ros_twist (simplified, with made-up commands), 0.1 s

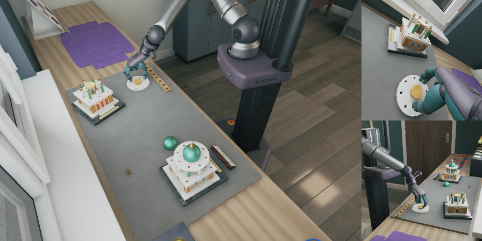R 546 -127 52, -1 0 -100, 100 -9 -1, 55, tips 15 12 125, 24 82 126, 7 82 125, -10 40 66, -22 39 59. Base. Camera 603 901 798, -18 -66 -73, -96 27 -1

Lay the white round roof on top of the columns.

twist: {linear: {x: 0.000, y: 0.000, z: 0.000}, angular: {x: 0.00, y: 0.00, z: 0.00}}
gripper: {position: 0.055}
thumb: {thumb_x: 0.000, thumb_y: 0.000, thumb_z: 0.000}
index: {index_x: 0.000, index_y: 0.000, index_z: 0.000}
middle: {middle_x: 0.000, middle_y: 0.000, middle_z: 0.000}
ring: {ring_x: 0.000, ring_y: 0.000, ring_z: 0.000}
little: {little_x: 0.000, little_y: 0.000, little_z: 0.000}
cmd_vel: {linear: {x: 0.000, y: 0.000}, angular: {z: 0.00}}
